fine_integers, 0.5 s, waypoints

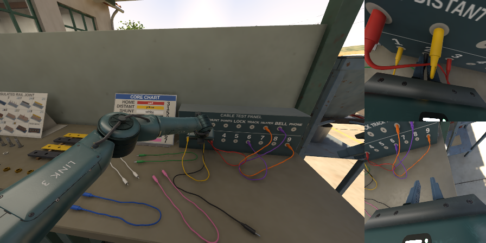R 446 -415 236, 59 0 -81, 0 -100 0, 26. L 699 -14 85, 65 1 -76, 1 -100 0, 11. Base. Camera 118 11 466, 90 11 -43, 12 -99 0
44609,-41455,23618,29822,39,9791,2612,69903,-1449,8452,-29439,-58,-10783,1069,0,0,0

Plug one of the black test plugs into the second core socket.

44794,-41470,23510,29839,37,9760,2612,70581,-1422,8535,-29338,-87,-11190,3,19,-3,0
